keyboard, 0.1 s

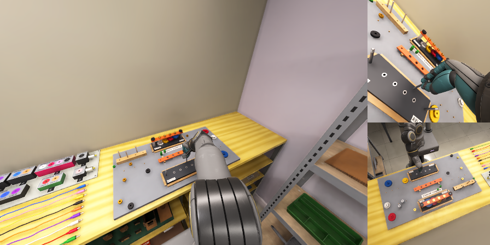R 16 516 458, 0 100 0, -44 0 90, 0, tips 12 32 104, 20 42 106, 5 41 105. Base. Camera 625, 0 55 83, 100 0 0

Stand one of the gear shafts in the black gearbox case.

> d5 f4 s1
